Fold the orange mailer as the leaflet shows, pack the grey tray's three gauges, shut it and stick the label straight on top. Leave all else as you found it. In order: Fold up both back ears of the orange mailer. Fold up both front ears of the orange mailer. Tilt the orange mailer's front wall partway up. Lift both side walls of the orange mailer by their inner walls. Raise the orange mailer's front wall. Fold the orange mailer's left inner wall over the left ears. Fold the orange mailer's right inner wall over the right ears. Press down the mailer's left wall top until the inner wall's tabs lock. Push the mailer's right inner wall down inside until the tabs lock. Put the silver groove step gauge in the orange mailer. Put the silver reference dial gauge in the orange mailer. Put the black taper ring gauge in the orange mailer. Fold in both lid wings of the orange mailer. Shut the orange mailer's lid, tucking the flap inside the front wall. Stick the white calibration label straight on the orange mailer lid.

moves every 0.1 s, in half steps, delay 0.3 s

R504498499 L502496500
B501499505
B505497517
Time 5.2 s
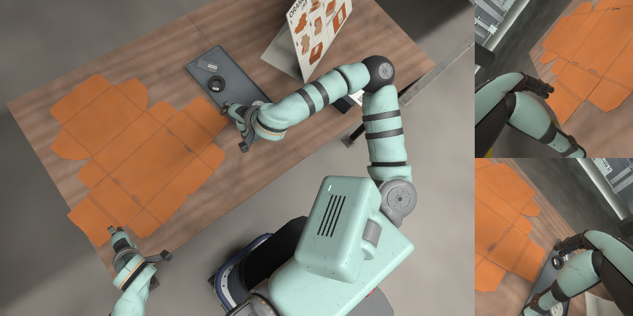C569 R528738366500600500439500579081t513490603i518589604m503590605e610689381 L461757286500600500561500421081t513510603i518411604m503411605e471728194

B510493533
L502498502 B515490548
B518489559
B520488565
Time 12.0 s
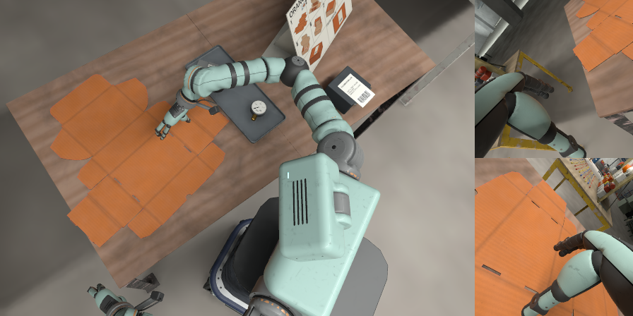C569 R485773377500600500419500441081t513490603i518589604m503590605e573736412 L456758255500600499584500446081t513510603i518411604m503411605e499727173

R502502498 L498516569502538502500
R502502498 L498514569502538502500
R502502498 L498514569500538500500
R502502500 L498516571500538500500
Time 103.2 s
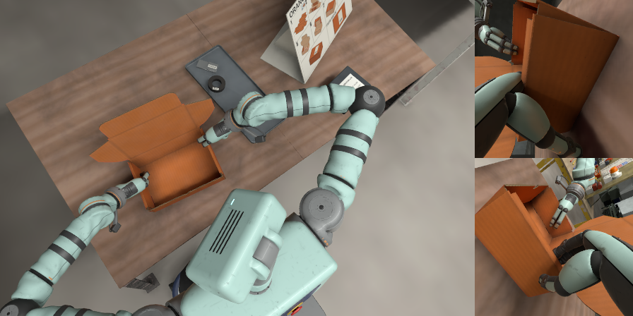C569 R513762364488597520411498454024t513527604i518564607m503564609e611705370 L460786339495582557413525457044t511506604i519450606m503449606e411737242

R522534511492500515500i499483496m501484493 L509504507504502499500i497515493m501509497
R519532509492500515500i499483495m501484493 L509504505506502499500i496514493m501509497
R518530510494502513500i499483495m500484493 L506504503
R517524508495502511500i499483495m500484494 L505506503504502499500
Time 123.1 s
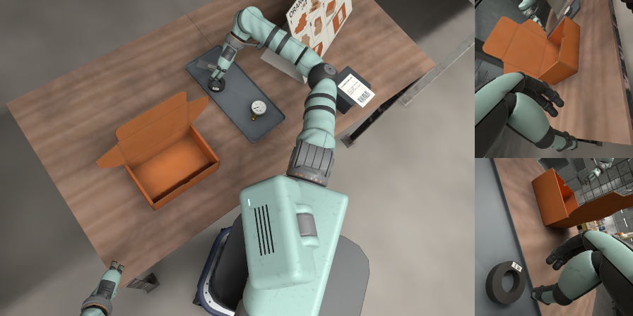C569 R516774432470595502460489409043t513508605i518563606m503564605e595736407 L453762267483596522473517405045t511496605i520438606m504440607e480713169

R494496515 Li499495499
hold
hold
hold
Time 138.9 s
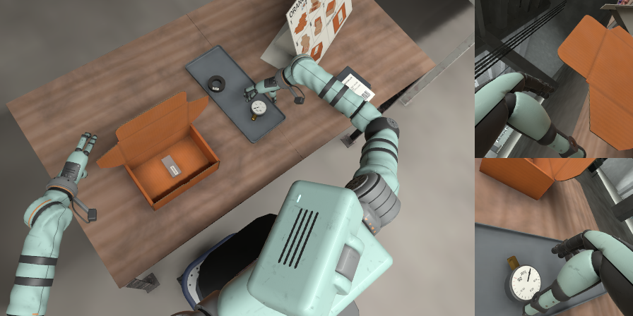C569 R554775408500600500400500504079t513493604i518583606m504586606e630729361 L435732337501584555479554418081t512510603i518411604m504411606e428710222

L504496497
hold
L502496498
hold
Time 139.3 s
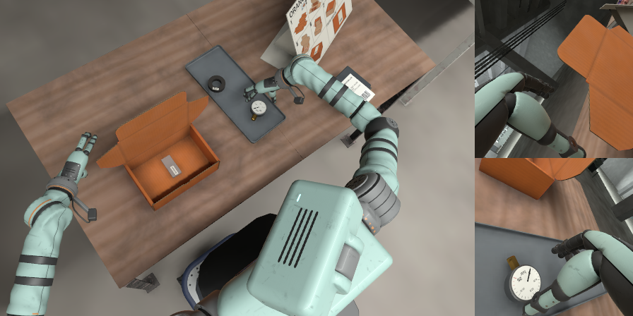C569 R553775408500600500400500504079t513493604i518583606m504586606e630729361 L435732337501584555479554418081t512510603i518411604m504411606e428710222

hold
R505532495t500506500i500499499m500495500
R509564493t500512500i500494499m500490500
R507566495t500512500i500494499m500489500
R504550497t500511500m500489500
R502526498t500512500i500494499m500488500
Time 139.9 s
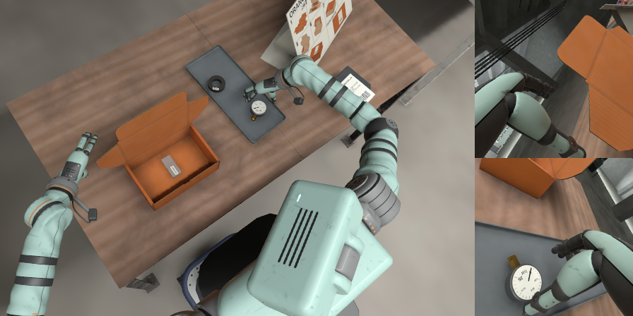C569 R554778408500600500400500504077t513494605i518582606m504585606e630730360 L436732337501584555479554418081t512510603i518411604m504411606e428710222

R500506498t500506500i500490500m500489500
Rt500499500i500489500m500501500
Rt500509499i500498500m500498499
Rt501522498i500495500m500496499
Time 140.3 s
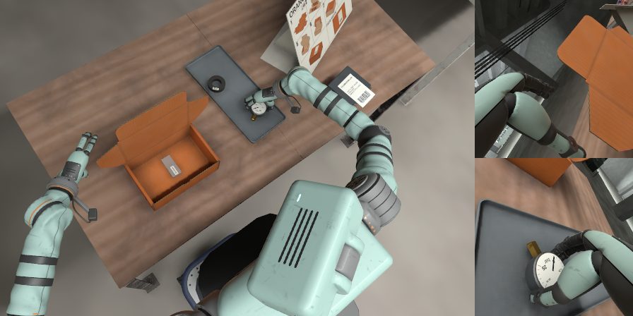C569 R555790408500600500400500504054t513507605i518575606m504573606e628736357 L436732337501584555479554418081t512510603i518411604m504411606e428710222

Rt502531495i499489499m500492498
Rt502526496i499486499
Rt501525495i499484498m500489498
hold
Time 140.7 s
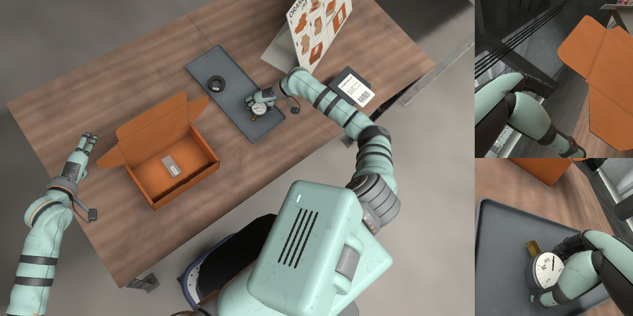C569 R555790407500600500400500504052t513507604i518572606m503572606e628736357 L436732337501584555479554418081t512510603i518411604m504411606e428710222

R502492498
R502466498
R497438496
R484434484500504500500
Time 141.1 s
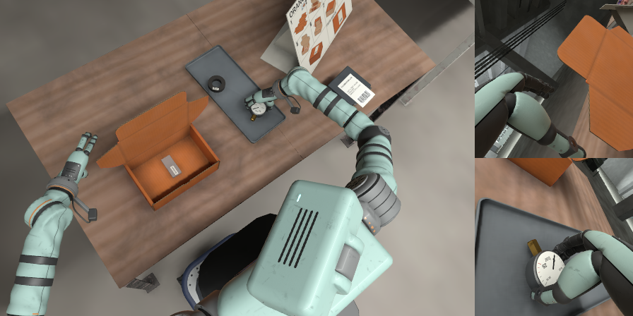C569 R555790408500600500400500504051t513509605i518573605m503572605e628736357 L436732337501584555479554418081t512510603i518411604m504411606e428710222

R468442470500508500500
R447456453500510500500
R431466439500512500500
R424470432500514502500e471514506
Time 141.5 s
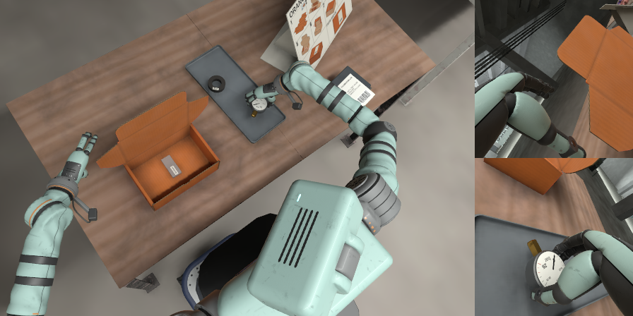C569 R553780406500600500400500505051t513509605i518572605m503572605e630731359 L436732337501584555479554418081t512510603i518411604m504411606e428710222

R424472430500514502500e462520505
R424470432500514500500e453518511
R424472432498516500500e443518512
R422476432498516502500e434522507
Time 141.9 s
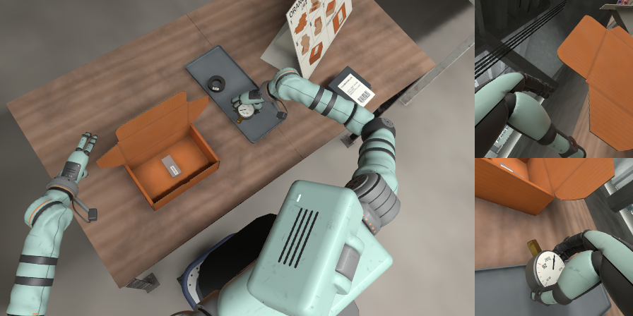C569 R539772394500600501401500514051t513509605i518572605m503572605e628731361 L436732337501584555479554418081t512510603i518411604m504411606e428710222

R422480432498514502500e428526504
R424486430500514502500
R422494430500516502500
R424496432500516500500
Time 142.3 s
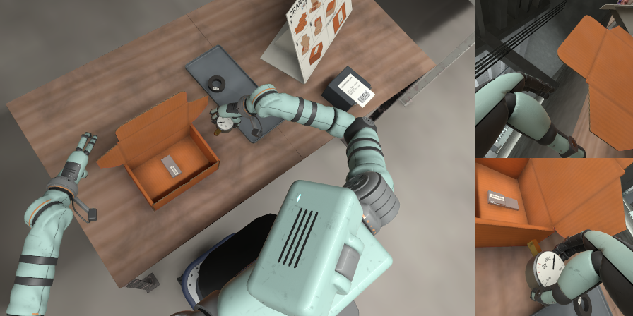C569 R522767380500600500403500526051t513509605i518572605m503572605e616735363 L436732337501584555479554418081t512510603i518411604m504411606e428710222

R431506439500512500500
R458536459498508502500
R483570482 L504496499
R499586494
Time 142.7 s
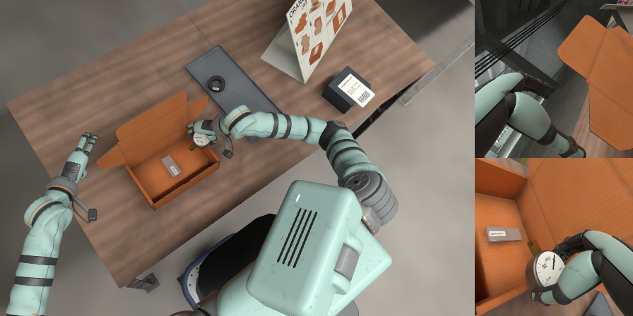C569 R504766365500600500407500537051t513509604i518572605m503572605e598741362 L435732337501584555479554418081t512510603i518411604m504411606e428710222

R506586499
R506564501
R504538501
R504516501
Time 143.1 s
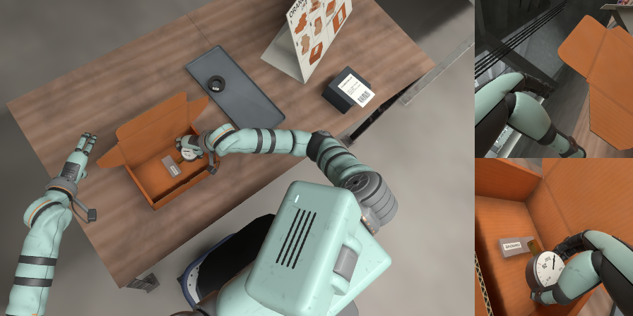C569 R498779359500600499408500540051t513509604i518572605m503572605e593747355 L435732337501584555479554418081t512510603i518411604m504411606e428710222

hold
R504500499
hold
R502500500502500498500t500519497i499488499m501492499
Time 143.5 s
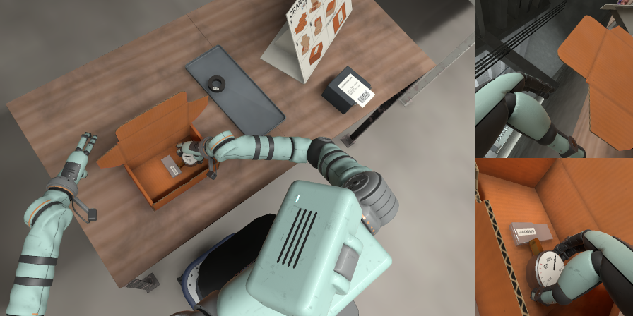C569 R498789359499600500408500540051t513509604i518572605m503572605e594750353 L435732337501584555479554418081t512510603i518411604m504411606e428710222

R502498500t500506500i500496500m501497500
R502494500t500499500i500501500m500501500
R502480500t500499500i500501500m500501500
R502462498t500499500i500502500m500502500
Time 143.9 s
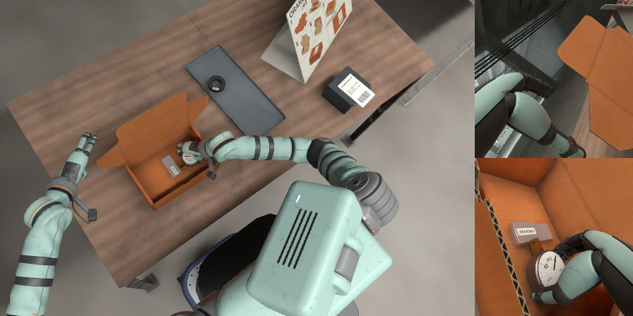C569 R498789359500600500408500540051t513509604i518573605m503572605e594750352 L436732337501584555479554418081t512510603i518411604m504411606e428710222

R497432490t500498500i500502500m500503500
R492410487t500494500i500506500m500506500
R499410492t500489500i500510500m500510500
R515424504t500485499i500512499m500514500
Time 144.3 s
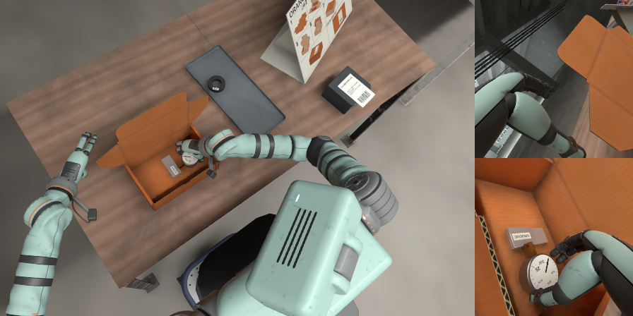C569 R498784359500600500408500540055t513507604i518574605m503573606e593749353 L435732337501584555479554418081t512510603i518411604m504411606e428710222

R546456528498502500500t500488499i500509499
R578486550m501506499
R591498558500502500500
R591500560
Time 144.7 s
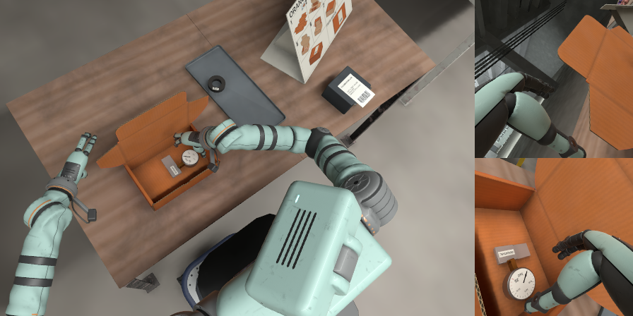C569 R499766359500600500408500540080t513494604i518586605m503586606e590745358 L435732337501584555479554418081t512510603i518411604m504411606e428710222

R589500560500502500500
R585500561
R572500565
R548500572500502498500
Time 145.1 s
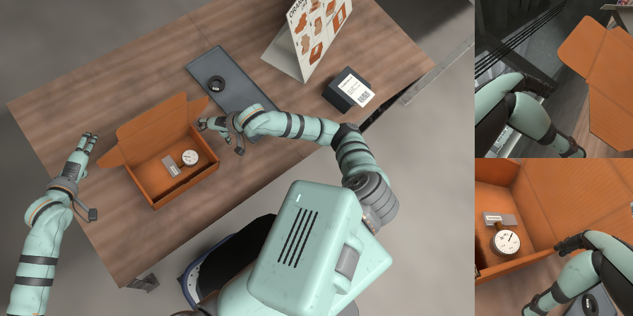C569 R518766372500600500409500541081t513490603i518589604m504589605e609740361 L436732337501584555479554418081t512510603i518411604m504411606e428710222

R514506583
R481512594502504500500
R467516598
R465518598e430504518
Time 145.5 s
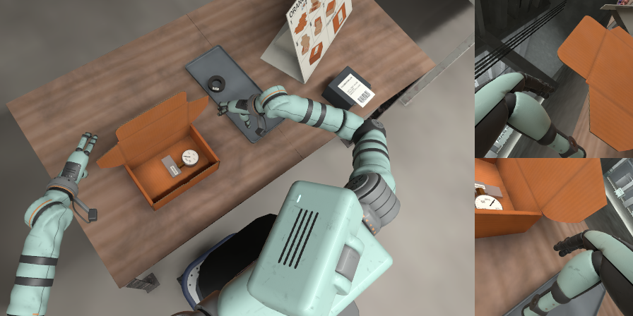C569 R531767387500600499409500542081t513490603i518589604m504589605e623734361 L436732337501584555479554418081t512510603i518411604m504411606e428710222

R465518596500502500500
R467518596
R465518596502502502500
R468518589
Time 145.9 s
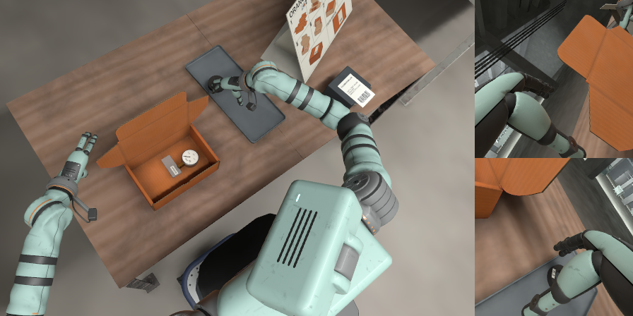C569 R524771409500600499410501544081t513490603i518589604m504589605e612733365 L436732337501584555479554418081t512510603i518411604m504411606e428710222

R479510553
hold
R500496498
hold
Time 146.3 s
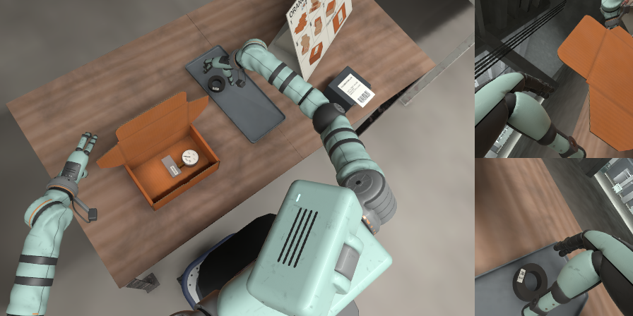C569 R518776429500600499411500545081t513490603i518589604m504589605e594729370 L436732337501584555479554418081t512510603i518411604m504411606e428710221

hold
hold
R500498498
R500498498
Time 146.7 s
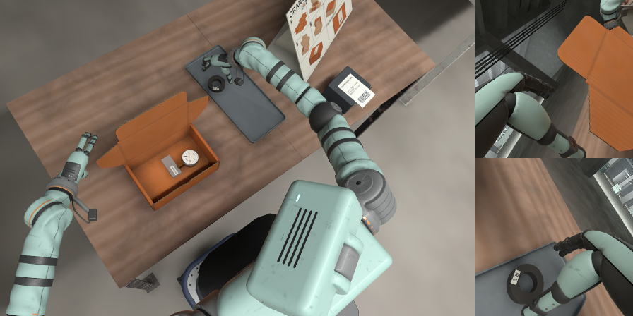C569 R517776430500600500411500545081t513490603i518589604m504589605e591728370 L436732337501584555479554418081t512510603i518411604m504411606e428710221

hold
hold
R504532499t500503501i500498501m500496500
R504566501t500506502m500498501
R502566500t500511503i500495502m500497501
